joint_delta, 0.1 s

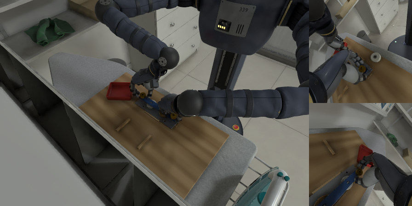R joints 89 39 -103 119 68 -112 156, 445 -217 935, 0 0 -100, 24 -97 0, 33, tips 15 23 124, 23 71 125, 7 70 125, -10 40 66, -21 39 60. L joints 81 16 -90 79 115 -68 -65, 474 -55 934, 0 0 -100, 53 85 0, 34, tips 15 -22 125, 23 -71 125, 6 -71 125, -10 -40 66, -21 -39 59. Torso joints 703. Base. Camera 859 129 1536, -52 -36 -78, -52 85 -5

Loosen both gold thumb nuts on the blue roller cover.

R586460411463610551595501t500500500i500500500m500500500r500500499l500500500 L501473508456523432404499t499500500i500500500m500500500r500500499l500500500 T497 B500500500
